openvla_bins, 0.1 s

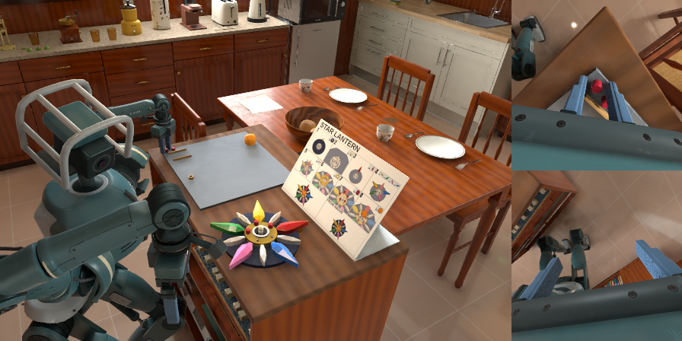R -149 232 788, -3 83 55, -1 55 -84, 110. L -383 -93 1733, -3 84 55, 41 -49 77, 30. Base. Camera 911, 2 -83 -55

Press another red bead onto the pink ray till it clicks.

128 128 128 128 128 128 255 128 128 128 128 128 128 69 128 128 128
